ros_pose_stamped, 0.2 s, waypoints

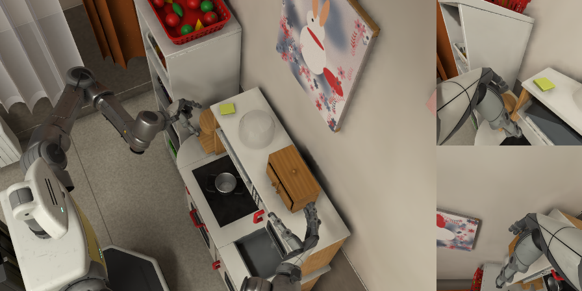R 649 -233 1211, 14 98 13, 93 -9 -35, 104, tips 9 -10 133, 25 112 135, 7 113 135, -11 113 131. L 594 280 967, 62 -32 -72, -43 -90 3, 66, tips 10 4 134, 17 -108 136, 7 -47 80, -11 -44 71. Camera 283 -576 2450, 20 43 -88, 90 -43 -1
right_pose: {position: {x: 0.6489, y: -0.2332, z: 1.2112}, orientation: {x: -0.570, y: -0.334, z: -0.469, w: 0.586}}
right_gripper: {position: 0.1037}
right_thumb: {thumb_x: 0.0088, thumb_y: -0.0099, thumb_z: 0.1331}
right_index: {index_x: 0.0249, index_y: 0.1122, index_z: 0.1349}
right_middle: {middle_x: 0.0065, middle_y: 0.1127, middle_z: 0.1354}
right_ring: {ring_x: -0.0114, ring_y: 0.1131, ring_z: 0.1314}
left_pose: {position: {x: 0.5941, y: 0.2803, z: 0.9667}, orientation: {x: 0.905, y: -0.200, z: 0.363, w: 0.096}}
left_gripper: {position: 0.0656}
left_thumb: {thumb_x: 0.0096, thumb_y: 0.0045, thumb_z: 0.1340}
left_index: {index_x: 0.0167, index_y: -0.1075, index_z: 0.1356}
left_middle: {middle_x: 0.0066, middle_y: -0.0472, middle_z: 0.0802}
left_ring: {ring_x: -0.0111, ring_y: -0.0436, ring_z: 0.0708}

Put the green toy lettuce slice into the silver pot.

right_pose: {position: {x: 0.6491, y: -0.2334, z: 1.2111}, orientation: {x: -0.569, y: -0.335, z: -0.469, w: 0.586}}
left_pose: {position: {x: 0.6236, y: 0.2822, z: 1.0110}, orientation: {x: 0.908, y: -0.180, z: 0.365, w: 0.093}}
left_gripper: {position: 0.0657}
left_thumb: {thumb_x: 0.0099, thumb_y: 0.0054, thumb_z: 0.1340}
left_index: {index_x: 0.0168, index_y: -0.1077, index_z: 0.1356}
left_middle: {middle_x: 0.0067, middle_y: -0.0472, middle_z: 0.0798}
left_ring: {ring_x: -0.0111, ring_y: -0.0436, ring_z: 0.0709}
